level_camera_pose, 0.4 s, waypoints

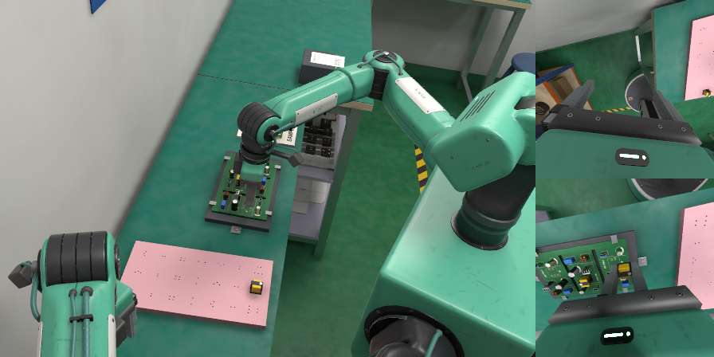R 53 837 901, 1 100 -1, -12 -1 -99, 24. L -160 691 386, 0 100 0, 49 0 87, 110. Camera 915, 7 65 76, 99 -11 0
R513709475501600499488499401024 L460673346500600500549500587110

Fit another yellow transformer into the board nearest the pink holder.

R513714482501600500487500401000
